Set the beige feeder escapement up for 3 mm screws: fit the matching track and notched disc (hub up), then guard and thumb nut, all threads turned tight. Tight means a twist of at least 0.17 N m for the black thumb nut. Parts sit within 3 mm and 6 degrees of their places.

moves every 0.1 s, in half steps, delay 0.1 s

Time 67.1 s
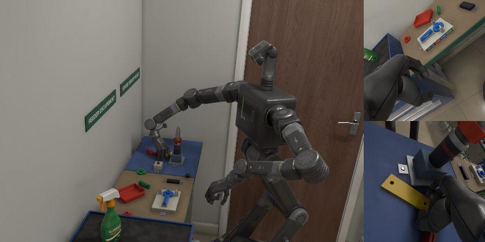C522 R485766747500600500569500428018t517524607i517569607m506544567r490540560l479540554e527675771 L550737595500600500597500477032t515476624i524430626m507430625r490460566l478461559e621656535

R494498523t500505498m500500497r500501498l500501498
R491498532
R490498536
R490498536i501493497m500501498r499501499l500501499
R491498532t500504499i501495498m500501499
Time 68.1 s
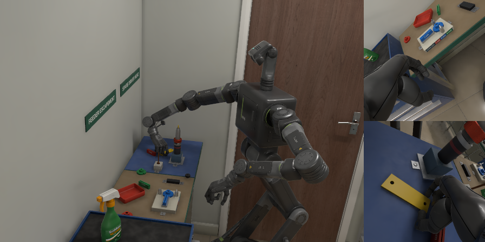C522 R482766757500600500569500428020t517522607i517570608m506544564r491541558l478540552e525677768 L550737595500600500597500477032t515476624i524430626m507430625r490460566l478461559e621656535

Rt499495500i499506500m500500502r500500501l501500501
Ri499506500m500500506r499500503l501498502
Rm500500506r499499504l500499505
Rm500500506r500498503
Rm500500505r500500505l500500503
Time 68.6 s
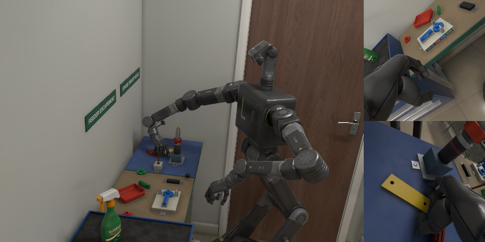C522 R482766757500600500569500428028t516517607i516577608m506543571r490539562l478539556e525677768 L550737595500600500597500477032t515476624i524430626m507430625r490460566l478461559e621656535

hold
R502496501l501500502
R508488506
R517482514r500500501
R525484522l500500501e517476537
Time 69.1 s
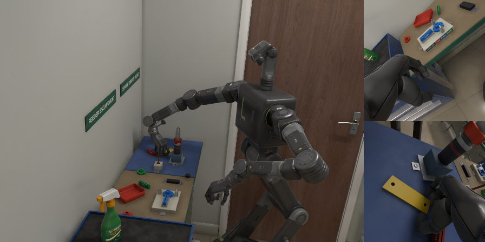C522 R483764758500600500569500428029t516517607i516577608m506543574r490540566l479539559e527675771 L550737595500600500597500477032t515476624i524430626m507430625r490460566l478461559e621656535

R529490527
R528496525
R523498521
R514498513
hold
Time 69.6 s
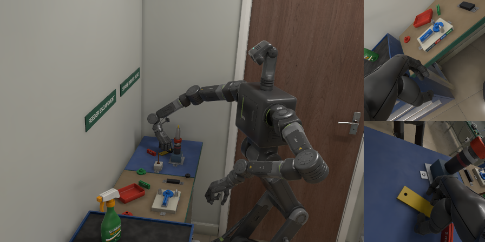C522 R489763764500600500569500428029t516517607i516577608m506543574r490540566l479539560e531672778 L550737595500600500597500477032t515476624i524430626m507430625r490460566l478461559e621656535

hold
hold
R500506500
R500512500500502500500
R500514500
